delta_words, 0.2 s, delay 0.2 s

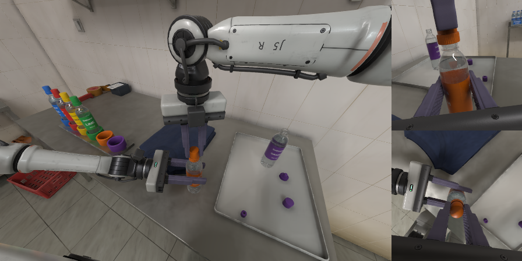R -5 283 245, 0 100 0, 99 0 16, 26. L 20 393 245, 99 17 1, 1 0 -100, 47. Base. Head 14 40. Camera 504, 0 64 76, 100 0 0

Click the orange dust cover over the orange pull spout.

R up 1 open 18 L right 0 tipaway 0 close 4 B500500500 E501500
